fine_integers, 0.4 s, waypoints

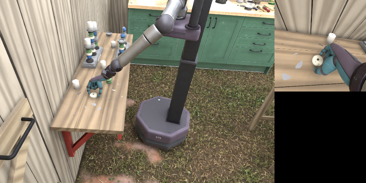R 447 528 821, 4 40 -92, 99 -12 0, 36, tips 15 11 124, 15 81 125, 6 43 74, -10 40 66, -21 39 60. Base. Camera -2 1367 1625, 16 -75 -64, -97 -25 6
44694,52778,82051,-21171,-18830,-4403,3568,1493,1137,12442,1525,8100,12536,573,4312,7365,-979,4000,6597,-2107,3880,5981,0,0,0

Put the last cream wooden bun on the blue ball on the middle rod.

44670,52916,81696,-21166,-18824,-4435,2616,1477,1751,12441,1527,7269,12538,570,4313,7375,-984,3998,6583,-2126,3925,5949,16,-5,0
